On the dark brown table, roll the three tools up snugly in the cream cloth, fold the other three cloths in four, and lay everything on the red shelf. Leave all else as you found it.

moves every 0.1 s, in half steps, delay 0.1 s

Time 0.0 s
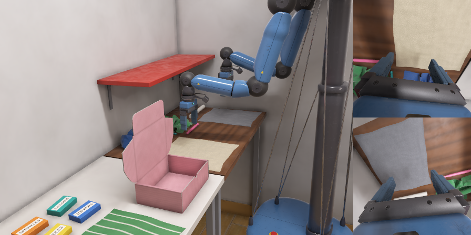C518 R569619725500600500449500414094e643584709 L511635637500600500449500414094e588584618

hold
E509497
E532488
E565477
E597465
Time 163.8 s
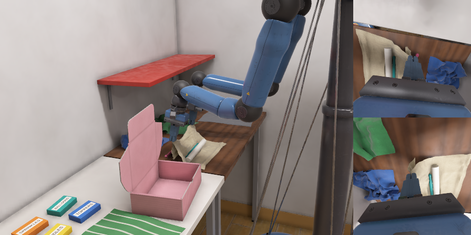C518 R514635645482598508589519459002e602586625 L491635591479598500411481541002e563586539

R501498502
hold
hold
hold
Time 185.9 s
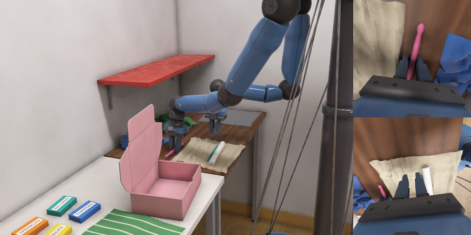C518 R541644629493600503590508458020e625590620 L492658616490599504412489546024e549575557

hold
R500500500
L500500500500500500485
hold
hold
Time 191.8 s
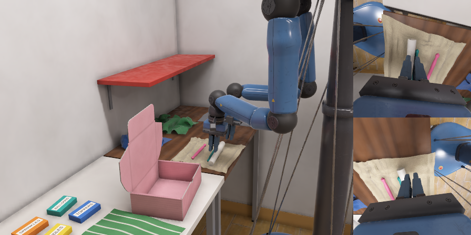C518 R557647619490599504590511458010e643588620 L535645582491599504410490542011e587589515

R498504496 L521508473
R498502496 L513506485501500502503
L506502495
hold
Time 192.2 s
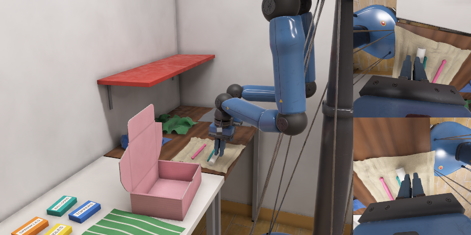C518 R557647617490599504590511458010e642588620 L540647575490599504410489542011e592588507

hold
L500500500499500498497
hold
hold
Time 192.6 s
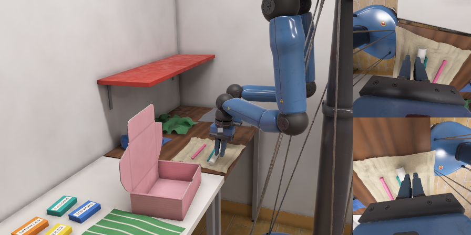C518 R557647617490599504590511458010e642588620 L540647575491599504410490542014e592588508

R500504500 L502504499
R500512500500500500503 L502512499
R500520500 L504522498500500500503
R500526500500500500505 L504528498501500502505
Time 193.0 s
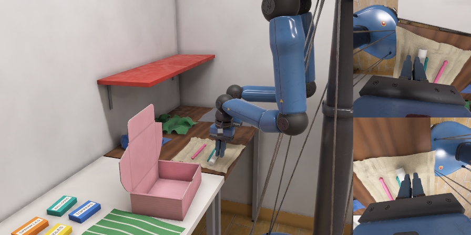C518 R557649617490599504590511458010e642588620 L541649575491599504410490542009e592588507

R500528500 L504528498
R500528500 L502526499
R502524499 L502524499
R502518499 L500518500
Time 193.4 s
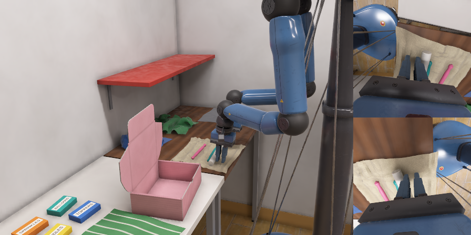C518 R557655617490599504590511458015e642588620 L541655575490599504410489542014e592588507

R500514500 L500512500
R500510500 L500510500
hold
L500504500499500498505
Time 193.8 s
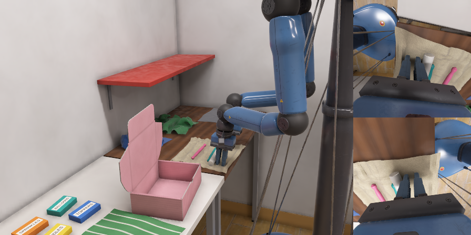C518 R557658617490599504590511458015e642588620 L541658575490599504410489542015e592588507

L496504502
R501504502 L495502503500500500512
L495502503
R500504500500500500506 L493502503500500500518
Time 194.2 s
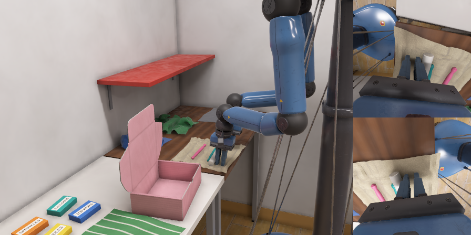C518 R557658617490599504590511458015e642589620 L541658575491599504410490542016e592588508

R498504501 L492502502
R495504504500500500514 L492502502500500500508
R494502505 L491502504
R493504503500500500514 L491502504500500500508
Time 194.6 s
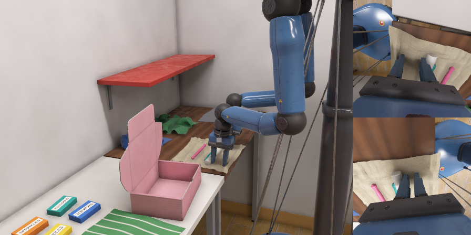C518 R556658618490599504590511458022e641589620 L539658576491599504410490542042e591588509

R491504504 L490502502
R493504503500500500508 L492502502501500502508
R491504504 L491502504
R492504506500500500507 L491504504500500500507
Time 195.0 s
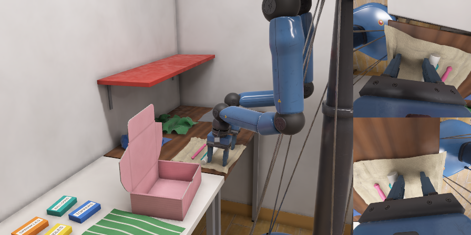C518 R555657618490599504590510458044e639589620 L537657577491599505410490542059e590589511

R492504506 L490502502
R493504503501500502506 L492502502499500503506
R491502504 L491502504
R493504503501500502505 L493502503501500502505
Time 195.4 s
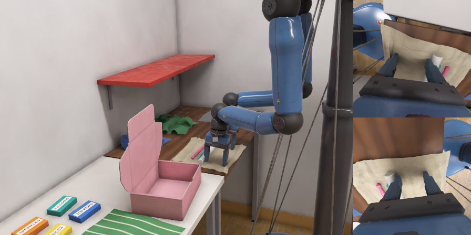C518 R553657619491599504590510458058e637589620 L536657578491599504410490542072e589589512

R493504503 L493502503
R495504503500500500504 L493504503500500500504
R493504503 L492502502
R495504503501500502503 L494502501
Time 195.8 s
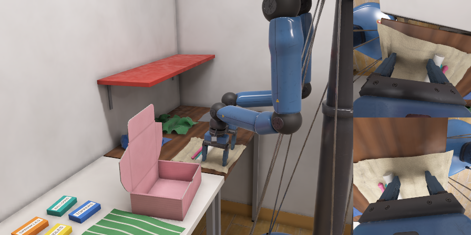C518 R552657620491600504590510459067e636589620 L535657578491600504410490542081e589589514

R495502504 L495502503
R497504503501500502503 L496502502501500502505
R495504503 L496502502
L496502500
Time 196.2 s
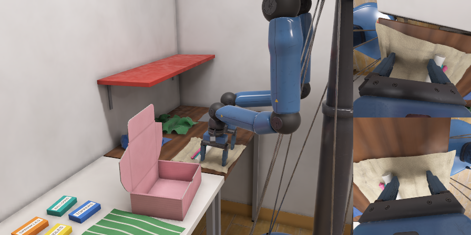C518 R551657620491599504590510459073e636589620 L534657579491600504410490542086e588589514

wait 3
L498502501
R498502501
R500498500 L500498500
R502494499501500502497 L502494499
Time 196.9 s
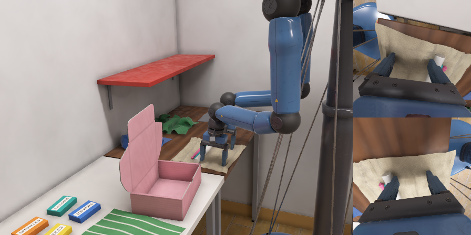C518 R551657620491600504590510459073e635589620 L533657579491600504410490542086e588589514

R502484499501500502497 L504486498
R504474500 L504476498500500500496
R506466499 L504464498
R502460499500500500491 L502460499500500500485
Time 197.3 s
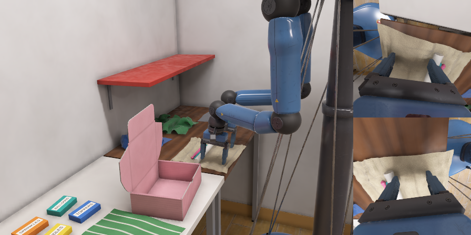C518 R551654620490599504590511459070e637589620 L534654578491599504410490542086e589589513

R490466502499500498500 L491468504
R478478510498500496492 L476478511499500498473
R462484518 L458484519
R447486524499500498493 L442486527499500498486
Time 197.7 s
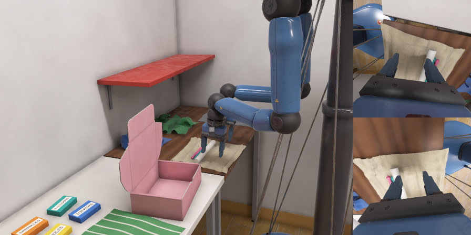C518 R549647621491599504591510459053e634589619 L532647579491600504410490542061e588589515

R438488529498500496500 L435488530497498497500
R436492529498500496493 L431492532498500496492
R438496529 L435496530499500498500
R442500527501500497493 L440500528499500498494
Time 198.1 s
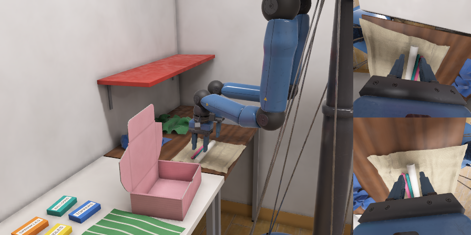C518 R537644627493600503591507459039e620589620 L518644586493600503410493542039e578589526

R442504527 L440504528499500498500
R441508525499500498494 L440508528499500498493
R446514525498500496500 L444514526499500498500
R451518523 L451518523499500498500
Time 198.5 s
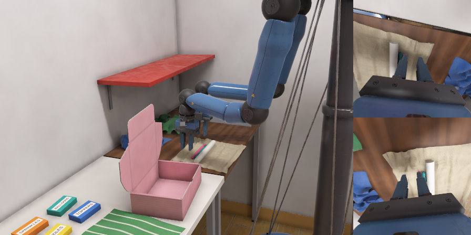C518 R522646633495600502591505459026e602586623 L503646593496600502409495542026e563586539

R464522517499500498500 L464524517499500498500
R476526511 L478526510499500498500
R487522506 L489522505
R495516503500500500497 L496516502
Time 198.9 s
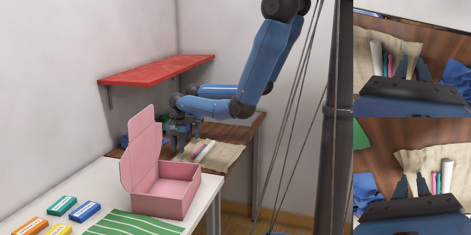C518 R514651637497600501591503459026e594583624 L496651596498600501409497542026e557583543

R498508501 L498508501
hold
R502500499
hold
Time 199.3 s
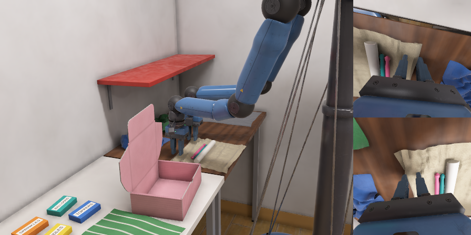C518 R514653637497600501591503459023e594583625 L495653596497600501409497542026e557583544

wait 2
R500504500 L503504501
R498508501500500500503 L504508500
R498512501 L504512498
R500514500 L502514499
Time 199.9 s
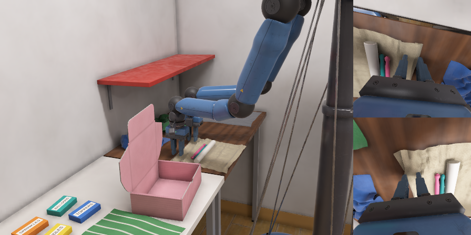C518 R514654637497600501591503459023e593583625 L496654596497600501409497542026e557583543

R500514500 L502516499
R498514501 L502514499
R500512500 L500512500
R500510500 L500510500
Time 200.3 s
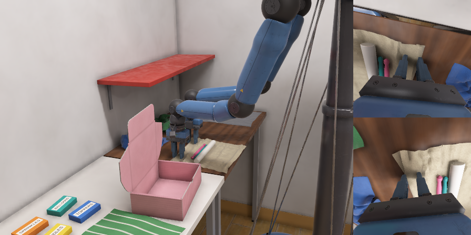C518 R514657637497600501591503459026e593582625 L496657596497600501409497542026e557583544

R500506500500500500497 L500506500
R500506500500500500509 L500506500500500500497
L500506500500500500496
L500506500500500500509
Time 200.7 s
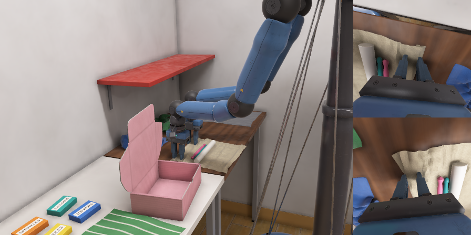C518 R514658637497600501591503459026e592582625 L496658596497600501409497542026e556583544

L500508500500500500490
R500506500500500500497
R502506499
hold
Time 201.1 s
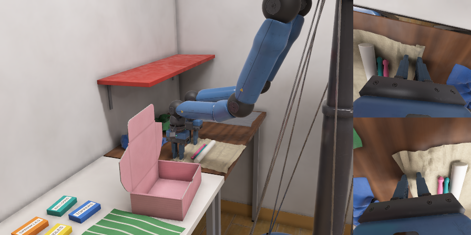C518 R514658637497600501591503459025e592582625 L496658596497600501409497542022e556583544

L499506498500500500506
hold
hold
hold
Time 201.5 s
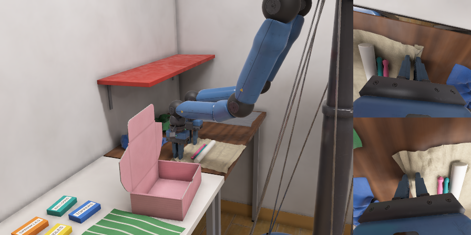C518 R514658637497600501591503459020e592582625 L496658596497600501409497542015e556583544

hold
R500506500500500500497 L502506499500500500497
R500506500500500500508
hold
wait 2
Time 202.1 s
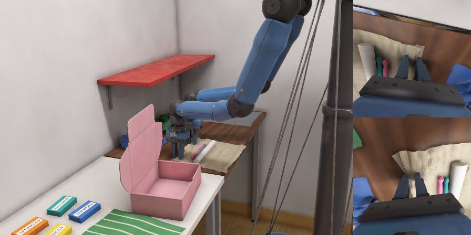C518 R514658637497600501591503459019e592582625 L496658596497600501409497542019e556583544

hold
R502506499500500500497 L499508498500500500497
hold
hold
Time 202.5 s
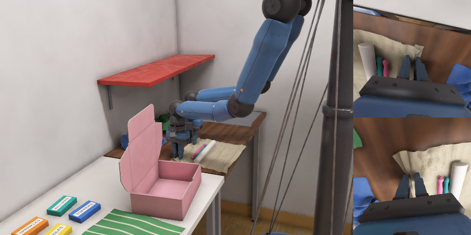C518 R514658637497600502591503459018e592582625 L496658596497600501409497542016e556583544

hold
hold
hold
R500506500499500498497 L500506500498500501496
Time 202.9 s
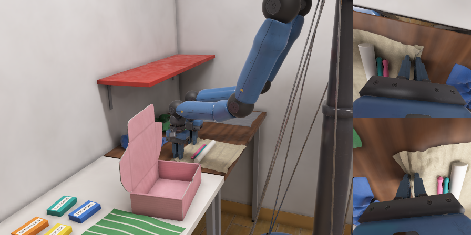C518 R514658637497600502591504459016e592582625 L496658596497600502409497542016e556583544

hold
hold
hold
hold
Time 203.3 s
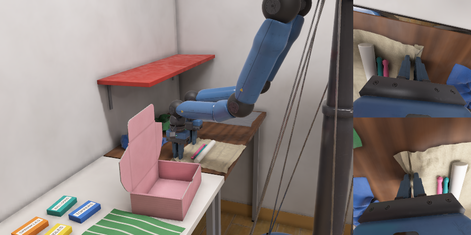C518 R514658637497600501591503459013e592582625 L496658596497600501409497542012e556583544

L501508497
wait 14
L501508497499500498500
hold
hold
hold
